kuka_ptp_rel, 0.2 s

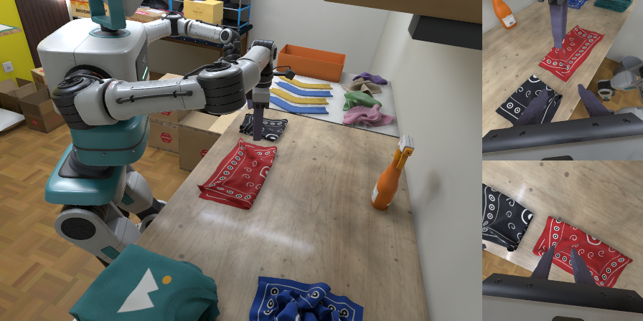R joints 105 17 -97 86 -78 87 -105, 485 -36 961, 5 1 -100, -11 -99 -2, 40. L joints 89 66 -87 112 115 -59 -35, 449 151 963, 13 -64 -75, -97 -26 6, 76. Torso joints 325. Base. Camera 293 -884 1466, 14 80 -58, 99 -11 9

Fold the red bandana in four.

R: PTP_REL {A1 -1.89, A2 -4.80, A3 0.02, A4 -11.04, A5 2.23, A6 1.83, A7 -0.39}
L: PTP_REL {A1 -4.01, A2 -2.71, A3 1.68, A4 -7.70, A5 6.80, A6 -0.96, A7 -11.96}
